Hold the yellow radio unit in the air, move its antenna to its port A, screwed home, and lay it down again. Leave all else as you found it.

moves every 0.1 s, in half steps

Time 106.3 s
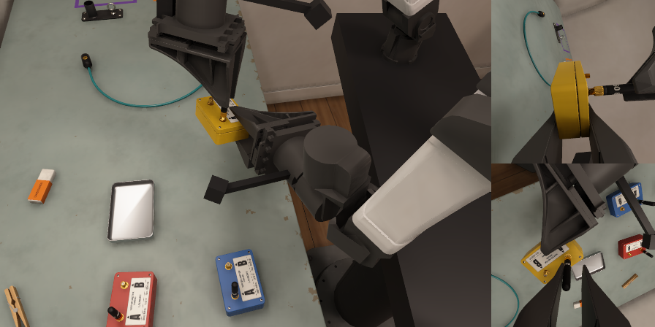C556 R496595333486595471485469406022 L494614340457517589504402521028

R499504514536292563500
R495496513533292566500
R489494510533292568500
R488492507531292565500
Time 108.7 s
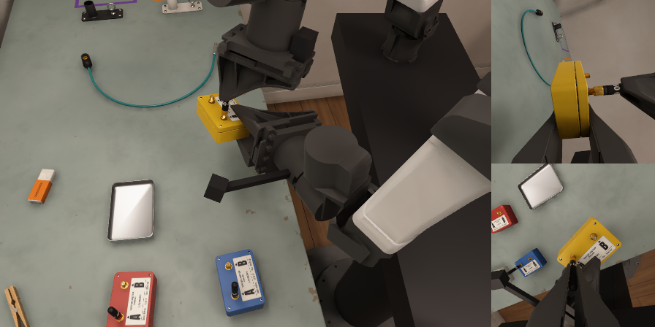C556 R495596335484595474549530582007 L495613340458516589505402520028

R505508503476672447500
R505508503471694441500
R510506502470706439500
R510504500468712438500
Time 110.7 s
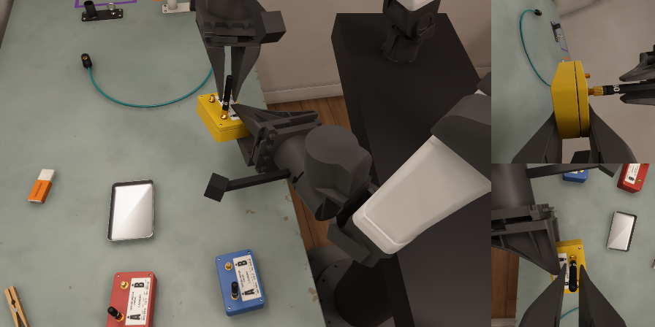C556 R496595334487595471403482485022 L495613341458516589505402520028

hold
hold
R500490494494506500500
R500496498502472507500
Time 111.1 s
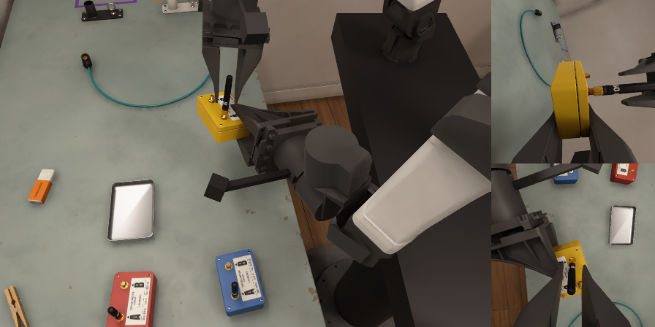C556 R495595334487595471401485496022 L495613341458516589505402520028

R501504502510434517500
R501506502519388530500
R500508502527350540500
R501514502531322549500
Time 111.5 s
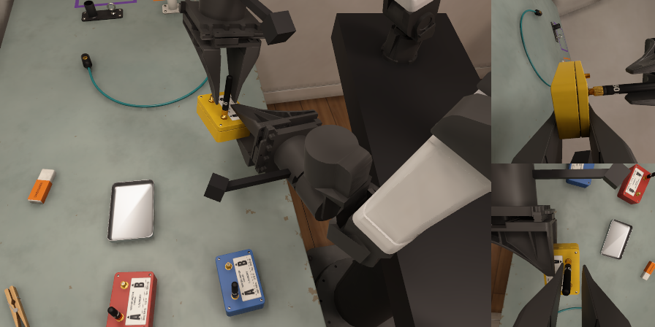C556 R495594333487595471411476462022 L495613340458516589505402520028

R508516510536306552500
R507514512535296556500
R505512514535292558500
R502510515533290560500
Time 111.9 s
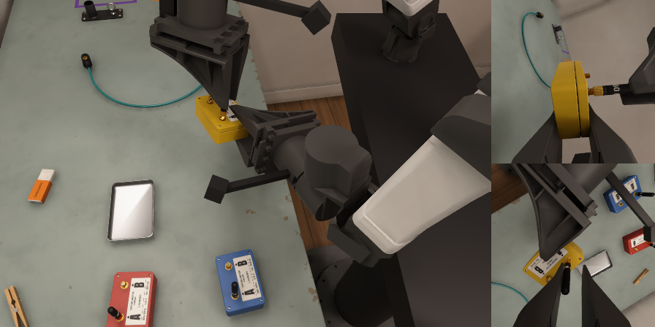C556 R496595332488596473471471409022 L494613340457516589505402520028

R499508514533288560500
R495500513532288564500
R489492510531288567500
R486490505531288567500
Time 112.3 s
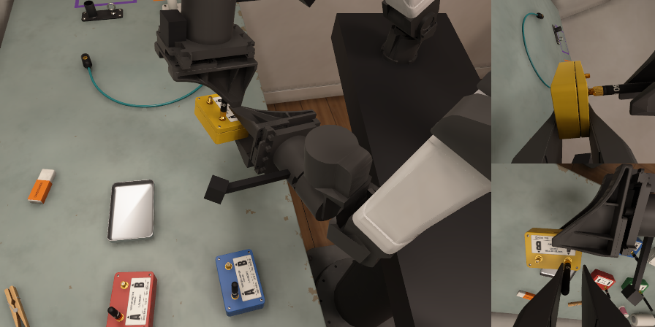C556 R498596334487596475554485417022 L494613340457516589505402520028

R484488500529288567500
R484486498529288565500
R487484495527288564500
R486482490528288563500
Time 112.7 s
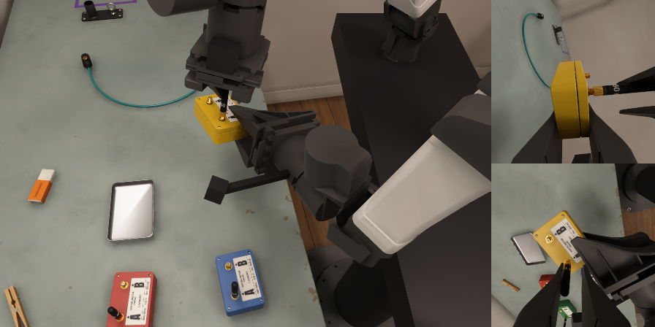C556 R497597335486596477598511485022 L494613340456516589505402520028

R487480484526288560500
R488478483525300556500
R490480483524318551500
R492482484520346544500
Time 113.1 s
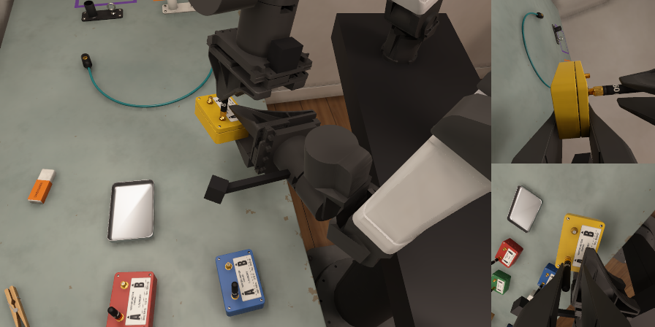C556 R496596336485596476576527560022 L494613340457516589505402520028

R493484486516376537500
R494486484510410527500
hold
hold
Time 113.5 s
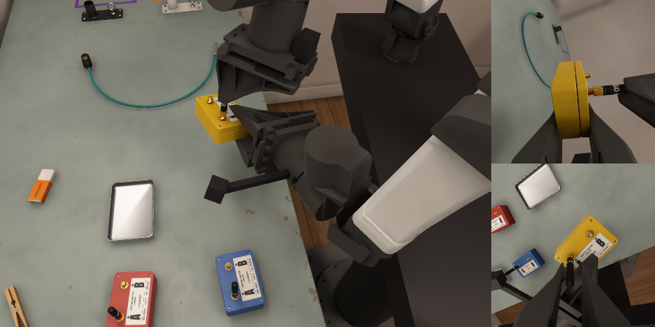C556 R495595335484596476543528586022 L494613340457516589505402520028

hold
R500488494497488505478
hold
hold
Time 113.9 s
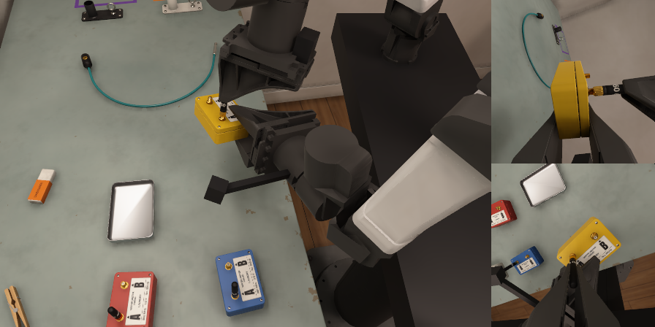C556 R495595334484596476538528588007 L494613340457516589505402520028

hold
R503492497496504501500
R507498496491542487500
R509506496484590471500
R508508500478636457500
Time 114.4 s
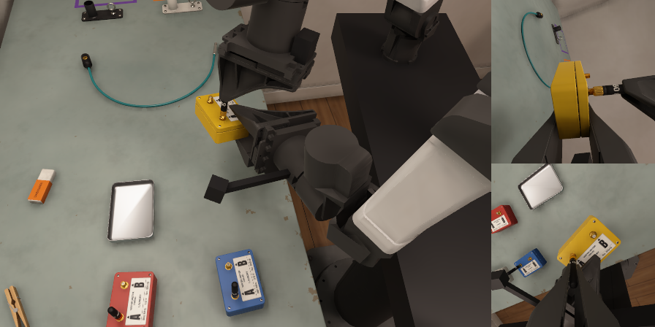C556 R495595334484596475549529582007 L494613340457516589505402520028

R504508501474672448500
R503508503471694443500
R506506501469706443500
R508504500467712442500
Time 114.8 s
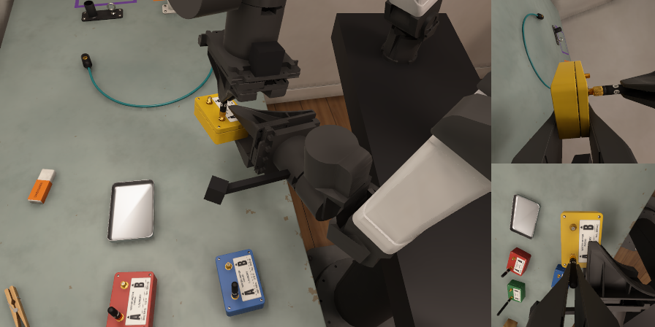C556 R495596334486596476591522535007 L494613340456516589505402520028

R508504500467716442500
R508502500467716440500
R509500498467716440500
R505492495463716441500
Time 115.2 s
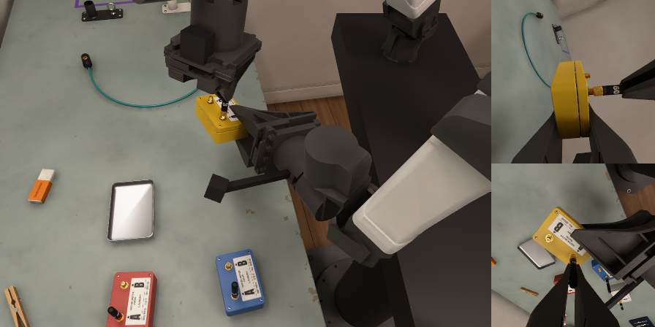C556 R495596335487596474583496444007 L494613340457516589506402521028

R502486492461714443500
R499484489461710443500
R497484489463710443500
R497484489463708443500
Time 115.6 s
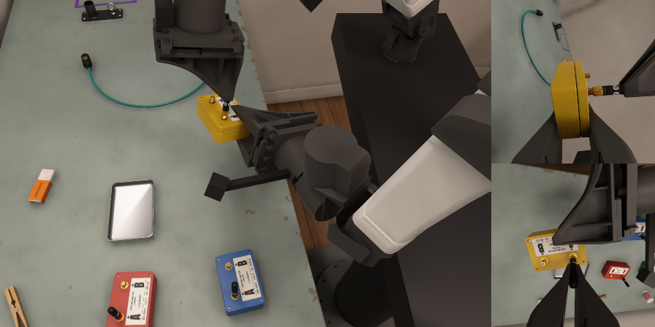C556 R495596336487595472510473404007 L495614341458517589506403521028

R497482489465706442500
R495482488465706442500
R495482488466704440500
R495484486466690444500
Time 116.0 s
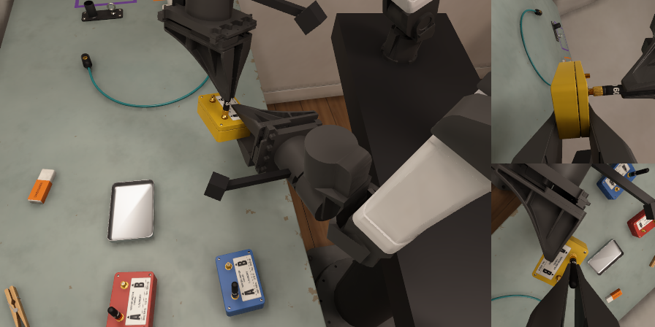C556 R496595335486595471432470433007 L495613341458516589506402521028

R498484485469670449500
R498486485475634459500
R497488487481596470515
R497490487486562480500
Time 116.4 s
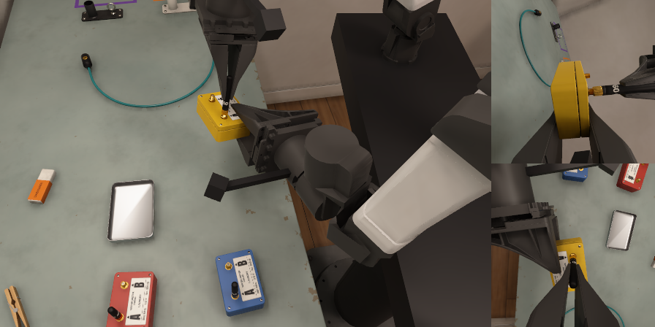C556 R496595335486595471403481485018 L495613341458516589506402520028

hold
hold
R501490494496506501500
R502496499502472507500
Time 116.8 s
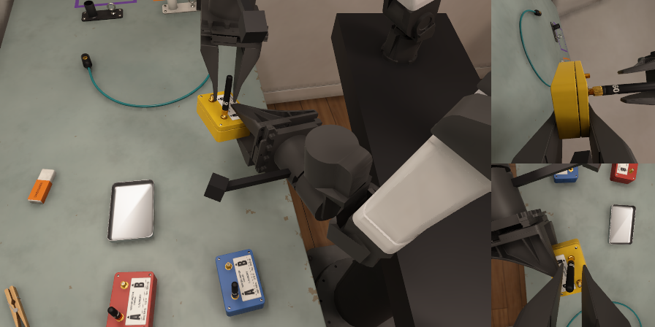C556 R495595334487595471401485495022 L495613341458516589506402520028

R501504502510434517500
R501506502519390530500
R500508500527352540500
R502512500532324547500
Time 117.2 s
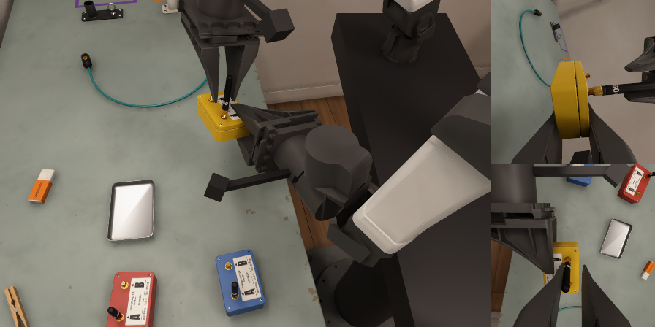C556 R494594333487595471411476461022 L495613340458516589505402520028

R509516506536306552500
R506514510535298556500
R505512512535292558500
R501510513535288558500
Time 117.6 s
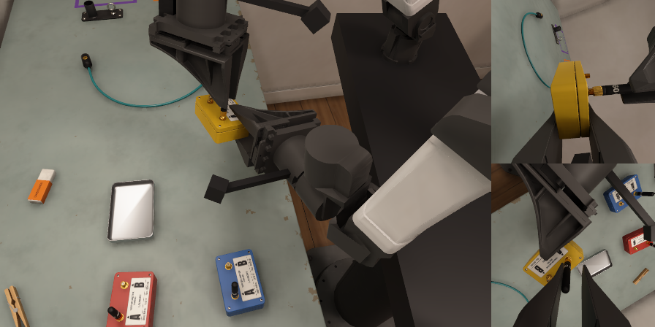C556 R496595332488596473471471409022 L494613340457516589505402520028

R499508512533288560500
R495500511532288562500
R492492508529290565500
R487490503529290565500
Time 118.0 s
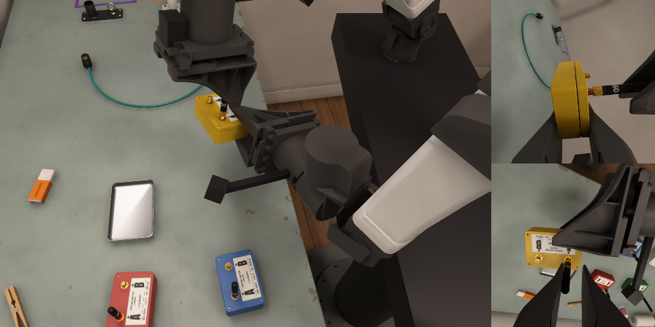C556 R497596333487596475555486417022 L494613340457516589505402520028

R484488498529288565500
R485486494529288565500
R485482492529286565500
R486480488528286563500
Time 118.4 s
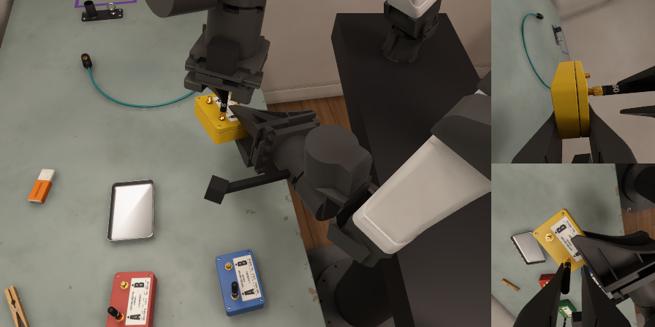C556 R497596335486596477598511485022 L494613340456516589505402520028

R485478484528288561500
R486478482525302556500
R485478484524320551500
R487480484520348544500
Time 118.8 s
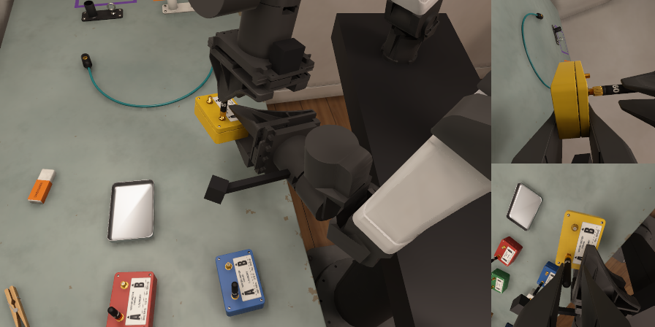C556 R496596335485596477575526560022 L494613340456516589505402520028

R487482484516378537500
R489484485510412527500
R491486485505440520500
hold
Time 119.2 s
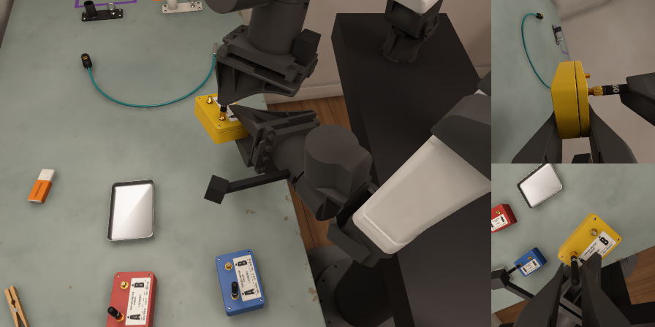C556 R495595334485596476543528586022 L494613340456516589505402520028

R496488493
R497488497498488508478
hold
hold
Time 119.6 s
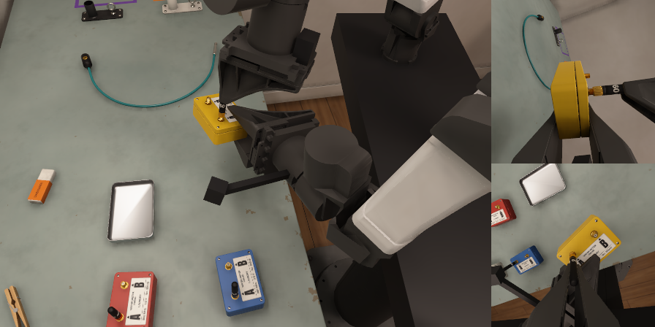C556 R495595334485596477538527588007 L494613340456516588505402519028

R499486496
R499488496493504502500
R503494495488542489500
R508502494484590473500
R507504498477636459500
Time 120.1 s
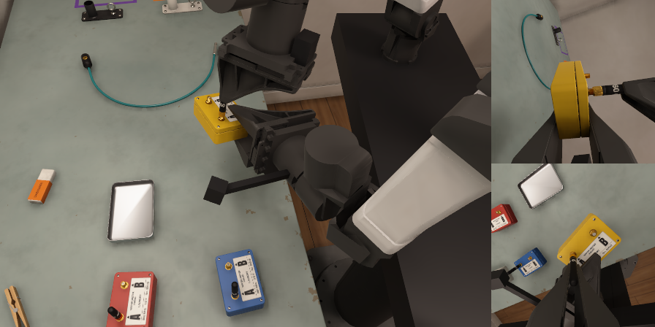C556 R495595334485596476549528582007 L494613340456515589505402519028

R504506501473672450500
R503506503470694445500
R505506503468706445500
R507504504469712443500
